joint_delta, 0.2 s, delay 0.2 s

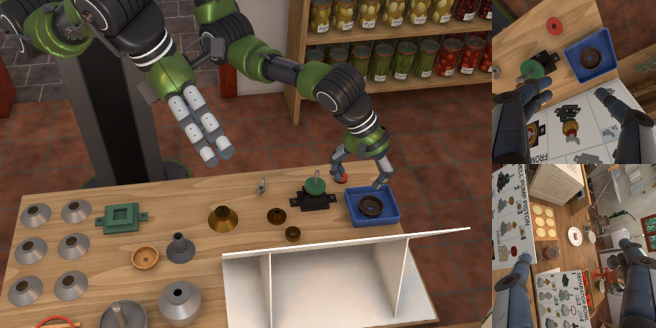R joints -26 65 62 18 -107 29, 792 159 484, 75 34 -57, 65 -21 73, 126, tips 0 -75 146, 12 74 147, -12 74 147. L joints 23 29 78 -16 -69 -156, 640 495 135, 1 1 -100, 68 73 1, 65, tips 0 41 145, 12 -41 147, -12 -40 147. Torso joints 719. Camera 1242 59 968, -64 19 -74, 30 95 -1

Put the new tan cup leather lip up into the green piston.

R500500499500500500500 L389441596445433575500t500500500i500500500m500500500
